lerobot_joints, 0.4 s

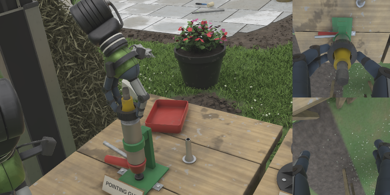R joints 18 43 34 -4 -112 -7, 612 -400 225, 8 -2 -100, 98 -20 8, 126, tips 0 -75 146, 12 74 147, -12 74 147. L joints -37 12 85 -25 -65 -139, 518 -54 231, -1 0 -100, 100 1 -1, 50, tips 0 37 145, 12 -30 146, -12 -31 146. Torso joints 834. Camera 1039 -524 640, -61 63 -48, 75 65 -11
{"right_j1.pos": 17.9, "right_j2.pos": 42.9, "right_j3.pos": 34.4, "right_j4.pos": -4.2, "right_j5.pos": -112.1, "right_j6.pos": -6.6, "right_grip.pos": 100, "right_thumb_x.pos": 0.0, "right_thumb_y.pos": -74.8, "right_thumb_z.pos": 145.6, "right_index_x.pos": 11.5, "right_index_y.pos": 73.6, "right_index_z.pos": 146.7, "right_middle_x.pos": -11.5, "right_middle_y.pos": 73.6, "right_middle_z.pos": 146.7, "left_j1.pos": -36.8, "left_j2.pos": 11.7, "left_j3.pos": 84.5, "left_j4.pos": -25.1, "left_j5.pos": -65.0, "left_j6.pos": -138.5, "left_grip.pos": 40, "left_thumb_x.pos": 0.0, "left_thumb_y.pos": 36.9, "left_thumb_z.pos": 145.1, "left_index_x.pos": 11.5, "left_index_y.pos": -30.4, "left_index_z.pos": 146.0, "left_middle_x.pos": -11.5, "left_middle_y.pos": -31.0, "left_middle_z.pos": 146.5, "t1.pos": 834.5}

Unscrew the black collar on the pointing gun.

{"right_j1.pos": 17.8, "right_j2.pos": 42.7, "right_j3.pos": 34.9, "right_j4.pos": -4.2, "right_j5.pos": -112.3, "right_j6.pos": -6.6, "right_grip.pos": 100, "right_thumb_x.pos": 0.0, "right_thumb_y.pos": -74.8, "right_thumb_z.pos": 145.6, "right_index_x.pos": 11.5, "right_index_y.pos": 73.6, "right_index_z.pos": 146.8, "right_middle_x.pos": -11.5, "right_middle_y.pos": 73.6, "right_middle_z.pos": 146.8, "left_j1.pos": -39.8, "left_j2.pos": 22.3, "left_j3.pos": 69.5, "left_j4.pos": -39.5, "left_j5.pos": -97.5, "left_j6.pos": -83.4, "left_grip.pos": 27, "left_thumb_x.pos": 0.0, "left_thumb_y.pos": 18.2, "left_thumb_z.pos": 141.1, "left_index_x.pos": 11.5, "left_index_y.pos": -18.8, "left_index_z.pos": 143.3, "left_middle_x.pos": -11.5, "left_middle_y.pos": -18.8, "left_middle_z.pos": 143.5, "t1.pos": 834.5}
